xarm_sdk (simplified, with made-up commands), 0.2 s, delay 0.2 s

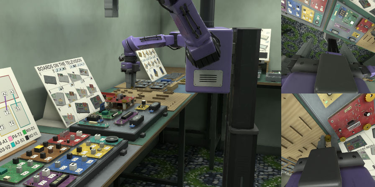R 410 -273 930, 0 -1 -100, 60 80 0, 21. L 407 196 1287, 0 0 -100, 0 -100 0, 94. Base. Camera 133 1513 1275, 12 -97 -21, -99 -13 1
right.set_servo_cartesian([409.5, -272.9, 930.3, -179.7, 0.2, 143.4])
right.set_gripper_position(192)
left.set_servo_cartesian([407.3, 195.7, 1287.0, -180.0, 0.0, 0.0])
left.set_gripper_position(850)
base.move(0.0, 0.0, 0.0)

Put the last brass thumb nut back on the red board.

right.set_servo_cartesian([391.3, -233.9, 920.9, -179.9, 0.0, 188.0])
right.set_gripper_position(2)
left.set_servo_cartesian([407.3, 195.7, 1286.9, -180.0, 0.0, 0.0])
